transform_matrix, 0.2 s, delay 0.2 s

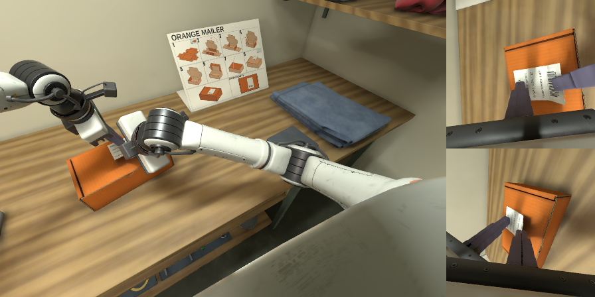R 549 60 905, 61 40 -68, -69 -16 -71, 0. L 630 85 891, 34 -14 -93, -93 -21 -30, 0. Base. Head -26 49. Camera 139 -34 1297, 59 -29 -75, -44 -90 0
right matrix: 0.396 -0.686 0.611 0.549 -0.901 -0.160 0.404 0.060 -0.179 -0.710 -0.681 0.905; gripper: 0.000
left matrix: 0.156 -0.929 0.336 0.630 -0.968 -0.212 -0.137 0.085 0.198 -0.303 -0.932 0.891; gripper: 0.000
base: 0.000 0.000 0.000
head: -0.451 0.851

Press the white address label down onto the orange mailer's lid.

right matrix: 0.395 -0.687 0.609 0.549 -0.901 -0.160 0.404 0.060 -0.180 -0.709 -0.682 0.905; gripper: 0.014
left matrix: 0.156 -0.930 0.332 0.630 -0.968 -0.211 -0.138 0.085 0.198 -0.300 -0.933 0.885; gripper: 0.001
